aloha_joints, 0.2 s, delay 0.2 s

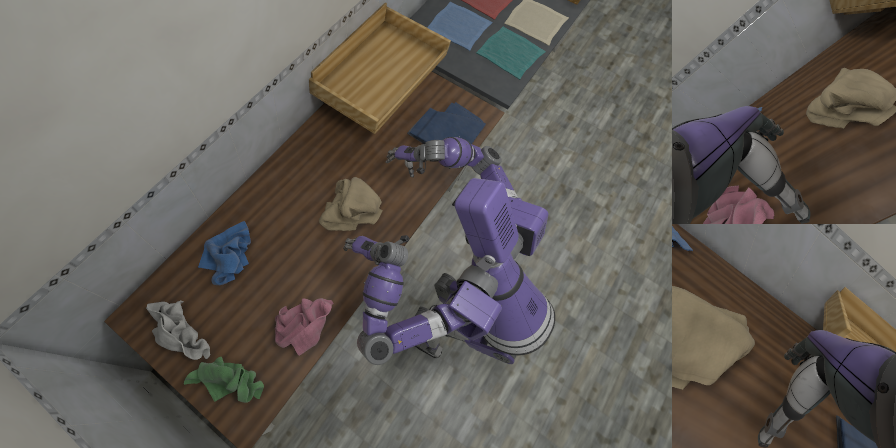R joints 102 49 -46 111 -124 97 -134, 567 -209 168, 0 0 -100, 100 0 0, 96, tips 15 -12 123, 21 106 124, 4 106 125, -13 107 122. L joints 123 63 -60 130 75 -97 62, 463 206 217, 0 0 -100, -100 0 0, 96, tips 15 12 123, 21 -106 124, 4 -106 125, -13 -107 122. Torso joints 315. Base. Camera 265 679 1583, 23 -34 -91, -80 -60 2
[2.153, 1.105, -1.046, 2.276, 1.314, -1.694, 1.081, 1.00, 0.015, 0.012, 0.123, 0.021, -0.106, 0.124, 0.004, -0.106, 0.125, -0.013, -0.107, 0.122, 1.782, 0.852, -0.797, 1.941, -2.168, 1.685, -2.344, 1.00, 0.015, -0.012, 0.123, 0.021, 0.106, 0.124, 0.004, 0.106, 0.125, -0.013, 0.107, 0.122, 0.315, 0.000, 0.000, 0.000]

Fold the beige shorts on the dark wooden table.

[2.105, 0.922, -1.145, 2.204, 1.126, -1.748, 1.269, 0.88, 0.015, 0.001, 0.124, 0.021, -0.094, 0.125, 0.004, -0.094, 0.125, -0.013, -0.095, 0.122, 1.783, 0.852, -0.796, 1.943, -2.168, 1.686, -2.342, 1.00, 0.015, -0.012, 0.123, 0.021, 0.106, 0.124, 0.004, 0.106, 0.125, -0.013, 0.107, 0.122, 0.315, 0.000, 0.000, 0.000]
